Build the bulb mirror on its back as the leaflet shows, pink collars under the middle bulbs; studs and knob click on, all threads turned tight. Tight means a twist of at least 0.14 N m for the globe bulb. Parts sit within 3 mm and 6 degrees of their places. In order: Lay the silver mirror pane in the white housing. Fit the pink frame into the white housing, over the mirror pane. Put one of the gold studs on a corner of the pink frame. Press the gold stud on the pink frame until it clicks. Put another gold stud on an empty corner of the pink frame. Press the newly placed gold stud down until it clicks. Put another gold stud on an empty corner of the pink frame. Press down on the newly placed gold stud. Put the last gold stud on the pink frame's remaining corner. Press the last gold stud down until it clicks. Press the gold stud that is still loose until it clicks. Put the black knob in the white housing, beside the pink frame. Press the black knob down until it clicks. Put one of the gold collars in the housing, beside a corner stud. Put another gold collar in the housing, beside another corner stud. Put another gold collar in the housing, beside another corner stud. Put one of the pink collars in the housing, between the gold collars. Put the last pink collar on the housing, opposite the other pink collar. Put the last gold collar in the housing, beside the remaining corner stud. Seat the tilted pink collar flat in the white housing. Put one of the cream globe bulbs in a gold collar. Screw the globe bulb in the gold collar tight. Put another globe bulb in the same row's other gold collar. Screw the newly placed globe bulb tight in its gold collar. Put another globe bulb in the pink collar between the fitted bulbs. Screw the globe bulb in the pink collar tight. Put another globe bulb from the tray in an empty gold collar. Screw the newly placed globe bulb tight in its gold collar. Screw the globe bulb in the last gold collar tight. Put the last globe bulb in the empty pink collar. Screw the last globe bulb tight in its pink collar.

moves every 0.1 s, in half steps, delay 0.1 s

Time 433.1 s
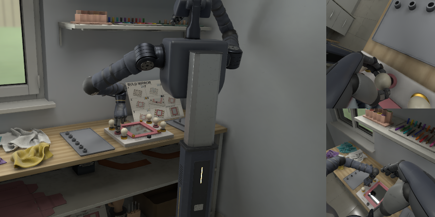C517 R525516703474587458415500553096t515488623i521606624m504606625r487607622l472604602e601535744 L439671710499597525493475597030t516476624i524431625m506430625r490457556l478458551e413599654

L504500500500424500500t499503500i500497500m500497500
L504500500500394500500t500504500i500497500m500496500
L502500501500388500500m500497500
L502500501500388500500t500502500i500498500r500501502l500501502
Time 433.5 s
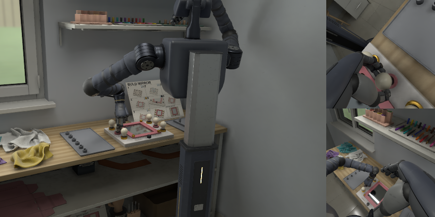C517 R525516703474587458415500553096t515488623i521606624m504606625r487607622l472604602e601535744 L439671710490597522457476587037t515480624i524427625m506427625r490457556l478458551e413600652

L503500502500390500500r500502504l500501503
L502500504500390500500i500499500r500501503l501503504
L501500503500388500500r500501506l501501505
L501500503500388500500
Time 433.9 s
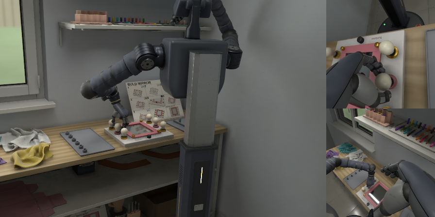C517 R525516703474587458415500553096t515488623i521606624m504606625r487607622l472604602e601535744 L439671710477597506406476526041t515481624i524425625m506425625r490459560l478460554e412602643

L500500504502390501500r500501504l500500503
L498500503502392501500r500500502
L499498502501394498500m500499500r500500502l500500502
L499498502501394498500
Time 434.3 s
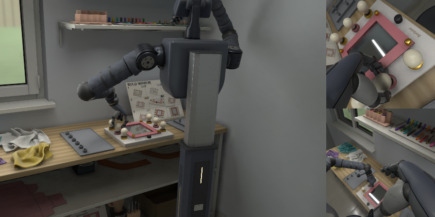C517 R525516703474587458415500553096t515488623i521606624m504606625r487607622l472604602e601535744 L439672710479597487418476448041t515482624i524425625m506425625r490460565l478461558e411601631

L496500502500394500500i500501500m500501500
L497500501500392500500t500496500i500505500m500505500
L499500502500390500500
L497500501500412500500t500496500i500505500m500504500
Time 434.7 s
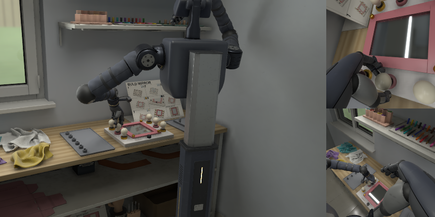C517 R525516703474587458415500553096t515488623i521606624m504606625r487607622l472604602e601535744 L439671710495597477481476405039t515481624i524427625m506426625r490460566l478461560e413603624

L498500499499446502500t499500500m500503500
L500500500499476502500t501488498i499506499m500505499r500500499l501500499
L500502500500492500500t502475493i498512497m500511496r500500497l501500497
Lt504466488i498516495m499515494
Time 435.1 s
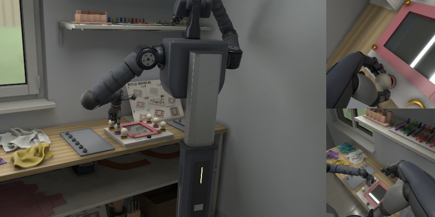C517 R525516703474587458415500553096t515488623i521606624m504606625r487607622l472604602e601535744 L439671710506597477525476406033t515478624i524431625m506430625r490460566l479461559e418609622

Lt504469490i498514496m499513495r500500497l501500497
L500500500t504471491i498515496m500514495r500500497l500500498
L502500501500530500500t503475493i498513497m500513496l500500498
L504502500500576500500t503479494i498511497m500510497r500500497l500500498
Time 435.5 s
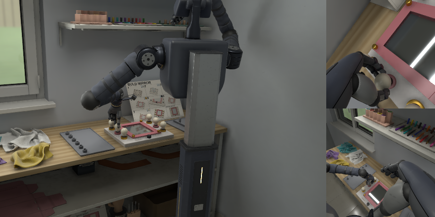C517 R525516703474587458415500553096t515488623i521606624m504606625r487607622l472604602e601535744 L439671710506597477526476406029t515476624i524432625m506431625r491460562l479461556e418609622

L506502499500602500500t502484496i498508498m500508498l500499498
L504502498500606500500t502488497i499506498m500506498r500500497l500499498
L504502498500606500500t501493499i499504499m500504499l500499498
L504502498500606500500m500503499r499499498l500499498
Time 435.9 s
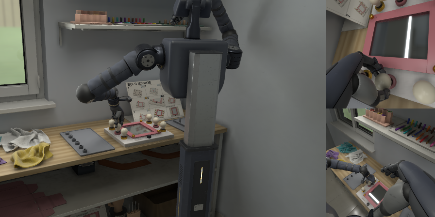C517 R525516703474587458415500553096t515488623i521606624m504606625r487607622l472604602e601535744 L439671710492597477471476407030t515476624i524431625m506431625r491460559l479460554e411601626

L502502497500608500500t500488498i499506499m500505499
L501502494501610498500t501482496i499509498m500507498r499498499
L501502494501612498500
L500502496500612500500t500483496
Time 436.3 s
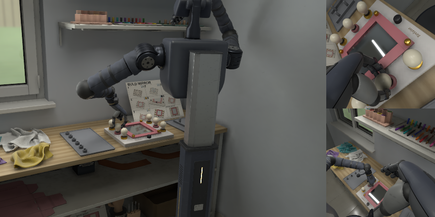C517 R525516703474587458415500553096t515488623i521606624m504606625r487607622l472604602e601535744 L439671710477597492409476466031t516477624i524431625m506431625r490459557l478459551e410599635

L500502496498612499500t500485496i499508498r500498499
L498502496498612499500t500486497
L498502496500612500500m500506498
L498502496500612500500t500486497i499507499l500499500
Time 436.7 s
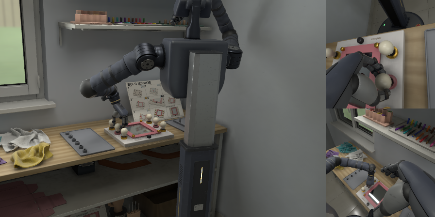C517 R525516703474587458415500553096t515488623i521606624m504606625r487607622l472604602e601535744 L439671710480597512414476546030t516477624i524431625m506431625r490457556l478459551e412600646

L497502498500612500500
L496502500500612500500
L497502501499594502500t500493499i499504499m500503499
L498502499499560502500t500499500i500501500m500501500
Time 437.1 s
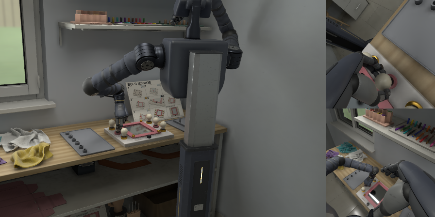C517 R525516703474587458415500553096t515488623i521606624m504606625r487607622l472604602e601535744 L439672710495597524478476595031t516477624i524431626m506431625r490457556l478458551e413599653

L500502500500508500500t500501500i500499500m500499500
L502502501500444500500t500502500i500497500m500497500
L503502502500402500500t500503500i500496500m500496500
L505500503500390500500t500504500i500496500m500496500
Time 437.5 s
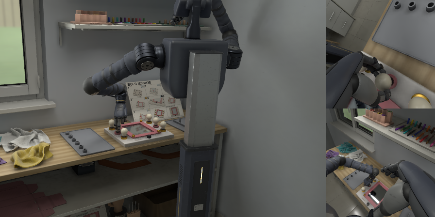C517 R525516703474587458415500553096t515488623i521606624m504606625r487607622l472604602e601535744 L439672710496597524485476596035t515479624i524429626m505430625r490457556l478458551e413599654

L503498502500388500500t500503500i500496500m500496500r500501501l500501501
L502498501500388500500t500501500r500502503l501502504
L502500501503388499500m501499500r500504505l500501503
L501500503502390501500r500502506l501502505
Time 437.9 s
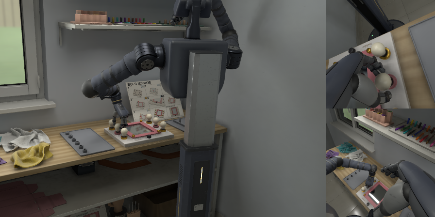C517 R525516703474587458415500553096t515488623i521606624m504606625r487607622l472604602e601535744 L439672710481597514424476560042t515483624i524425626m505425625r490457557l478458552e413601647

L501500506500390500500
L500500504500388500500r500500502l501501504
L498500503502390501500r500500502l500500502
L498498503502392501500r500500502l500500502
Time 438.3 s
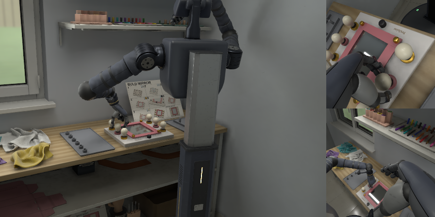C517 R525516703474587458415500553096t515488623i521606624m504606625r487607622l472604602e601535744 L439672710477597493407476473043t515482624i524424626m506425625r490460563l479461558e411601635

L499498502501394498500r500500502
L499500502501394498500r500500502
L499500502500394500500t500495500i500506500m500505500
L499500502500392500500
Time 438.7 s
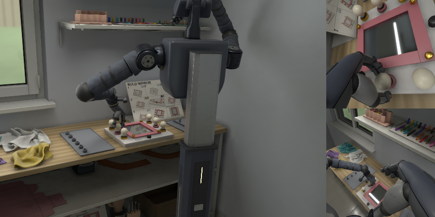C517 R525516703474587458415500553096t515488623i521606624m504606625r487607622l472604602e601535744 L439672710489597479456476414043t515482624i524424626m506425625r490460565l478461559e411601626

L497500501500400500500t499495500m500505500
L497500501500432500500t500495499i500504499m500503499
L500500500499480502500t501483496i499509498m500508497r500499498l501500498
L503502499499542502500t503473492i498514496m499513495r500500497
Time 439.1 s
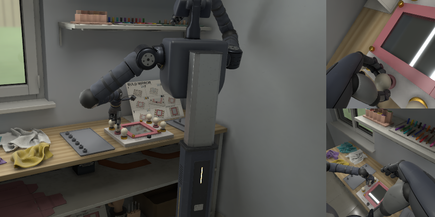C517 R525516703474587458415500553096t515488623i521606624m504606625r487607622l472604602e601535744 L439672710505597477520476405033t515478624i524430626m506429625r490460566l478461560e417608622

L504502500500590500500t503476493i498512497m499511496r500500497l501500497
L503500499500606500500t503478494r500500497
L503500499500608500500t502481495i499510497m500509497r500500497l501500497
L504500498500606500500t501484496i499509498m500507498r500500497
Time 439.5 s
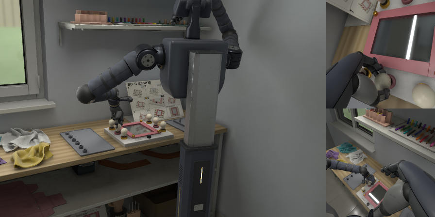C517 R525516703474587458415500553096t515488623i521606624m504606625r487607622l472604602e601535744 L439672710492597477470476408030t516476624i524431625m506431625r490460563l479461557e411601625

L504500498501606498500t500487498i499507499m500505499r500500497l500500498
L502500497499608497500t500489498i499506499r500499497l500500498
L502502497498612499500t499490498i499506499m501504499l500499498
L500502496500612500500t499493499i499505499m501503499r500499498l500499498
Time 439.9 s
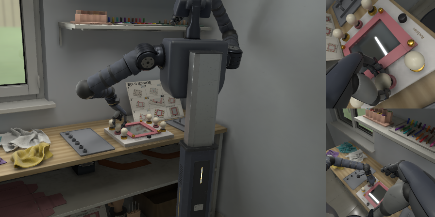C517 R525516703474587458415500553096t515488623i521606624m504606625r487607622l472604602e601535744 L439672710478597490412476458031t516477624i524431626m506431625r490460559l479461554e410599634

L500502496500612500500t499495499i500504499r500499499
L500502496500612500500t499496499i500503499m500502499r499498500l500499500
L498500496498612499500t497496499m500501499r499499501l500500501
L497500498498612499500t496494499r500500502l500500502
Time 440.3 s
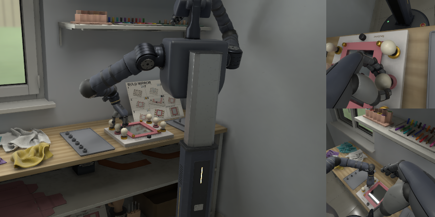C517 R525516703474587458415500553096t515488623i521606624m504606625r487607622l472604602e601535744 L439672710478597510411476538032t518478625i524431625m506431625r490458557l479460552e411600644

L497500498500612500500t497490498i499504499m500504499r500500501
L497500498500612500500t498485497i499507499m500506499r500500499l500499500
L498500499499606502500t499487497i499506499
L498500499499576502500t499496499i500502499m500501499r500500499l500500499
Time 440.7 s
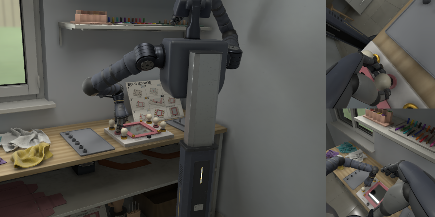C517 R525516703474587458415500553096t515488623i521606624m504606625r487607622l472604602e601535744 L439672710491597522460476588031t516477624i524431625m506430625r490458559l478460554e413599652

L500502500t497502500i500499500m500498500r500500501l500501500
L504502500500468500500t496504500i500497500m500497500
L506500501500414500500t497504500i500496500m500496500
L504500500500390500500t499503500
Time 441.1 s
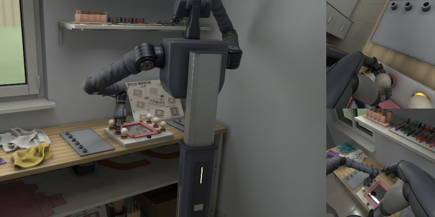C517 R525516703474587458415500553096t515488623i521606624m504606625r487607622l472604602e601535744 L439672710498597524491476597035t517479624i524429625m506429625r490458559l478460553e413599654

L502500501500392500500t498495500i500505500m500504500r500502507l501501506
L502500501500424500500i500504500m500504500
L502500501500460500500i500504500m500505500
Lt501493499
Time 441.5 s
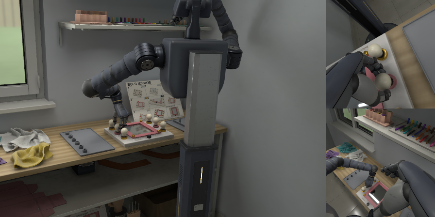C517 R525516703474587458415500553096t515488623i521606624m504606625r487607622l472604602e601535744 L439672710483597516428476566034t515479625i524430625m506430625r490460564l478461558e413601649

L500500500500502500500t503480495i499509498m500508497r500499498l500500499
L500500500500508500500t505468489i498515496m500513495r500500497l501500497
L501500498500516500500t505465487i497517495m499515494r500500497
L499500497500554500500i497518494m499516494r500500497l501499497
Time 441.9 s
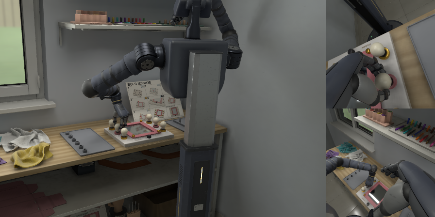C517 R525516703474587458415500553096t515488623i521606624m504606625r487607622l472604602e601535744 L439672710482597515426476563030t514476624i524431625m506431625r490460564l479461558e413601648

L498500496500594500500t504467488m500515494r500500497
L496500495500612500500t501470489i499518495m501513495r500500497l500500498
L493500496500606500500t496473491i499515496m501510496r500500497l500500498
L494500499500568500500t491476493m501508497l500500498
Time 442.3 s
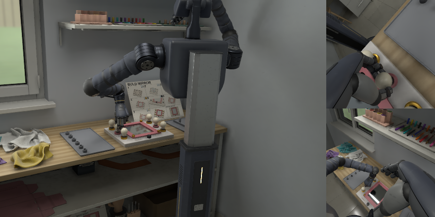C517 R525516703474587458415500553096t515488623i521606624m504606625r487607622l472604602e601535744 L440672710494597523474476593028t524475624i523430625m505434625r490460560l479460555e413600653

Lt486480494i499514496m501507497r500499497l500499498
Lt484482495i499511497l500499498
L502500501497502501500t483484496i499509498m501507498
Lr500499499l500499499
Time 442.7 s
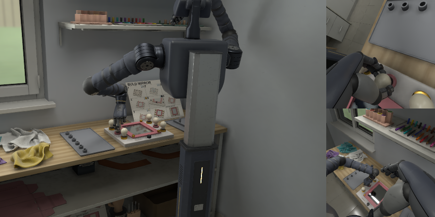C517 R524516703474587458415500553096t515488623i521606624m504606625r487607622l472604602e601535744 L439672710501597524502476597027t525474624i524432625m505432625r490459557l478459552e413599654

L507500500t486484495i499507498m501509497
L507500500501500498500t492489497i500505499m501507498
L510500499501494498500t497496499i500501500m500503499
L510494499500488500500t500501500i500499500m499500500r500501500l500501500
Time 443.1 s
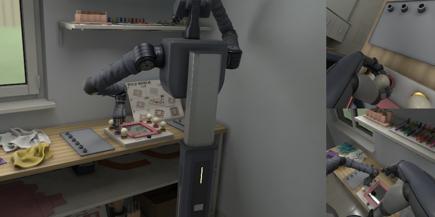C517 R524516703474587458415500553096t515488623i521606624m504606625r487607622l472604602e601535744 L438672710500597524502476597027t522474624i524434625m506430626r490459556l478458551e413599654

L509476501t500502500i499498500m499498500
L508452498t500503500i499497500m500497500
L512434484501498498500t500504500i499497500m500496500
L520428463t497504500i500496500m500497500r500501502l500500501
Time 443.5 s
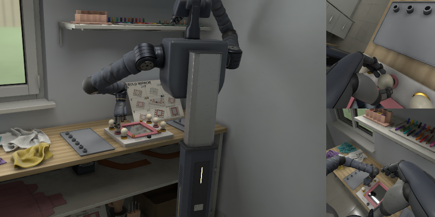C517 R525516703474587458415500553096t515488623i521606624m504606625r487607622l472604602e601535744 L439667709499597524497476597033t522477624i524430625m505428626r490460556l478459551e412597653

L528432442t495511500i500488500m500490499r500499505l501501505e475468468
L538438427t495515500i500485500m501486499r500500505
L542442420t496512500
L542446420i500494500r499499504l500500502
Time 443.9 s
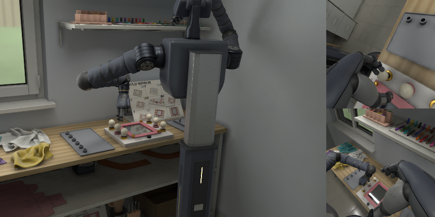C517 R525516703474587458415500553096t515488623i521606624m504606625r487607622l472604602e601535744 L445652698499597524496476597055t518488624i523418626m506418625r490459561l479460555e406591646

L534458437r499499503l500500502
L522472457t499501500i500499500r500500502
L511486479r500500502l500500502
R499500502
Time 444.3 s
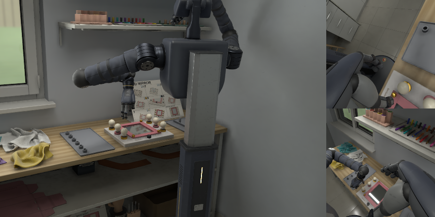C517 R525516703474587458415500553096t515488623i521606624m504606625r487607622l472604602e601535744 L453642684499597524496476597067t515494624i523413626m506412625r490459564l478460558e404587639

Lr500501501
hold
Ll501501501
hold
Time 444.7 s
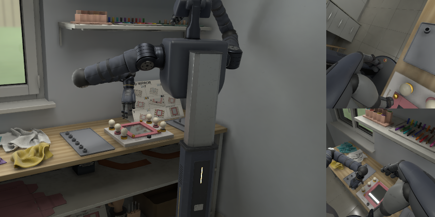C517 R525516703474587458415500553096t515488623i521606624m504606625r487607622l472604602e601535744 L453642683500597524496476597068t515495624i523412626m506412625r490460566l478460559e404586639

hold
hold
hold
hold
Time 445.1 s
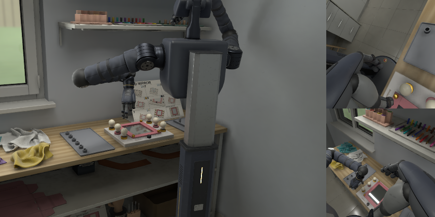C517 R525516703474587458415500553096t515488623i521606624m504606625r487607622l472604602e601535744 L453642683500597524496476597068t515495624i523412626m506412625r490460566l479461560e404586639

hold
hold
hold
hold
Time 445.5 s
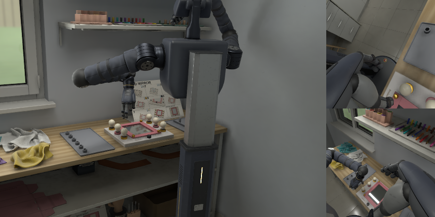C517 R525516703474587458415500553096t515488623i521606624m504606625r487607622l472604602e601535744 L453642683500597524496476597068t515495624i523412626m506412625r490460566l479461560e404586639

done
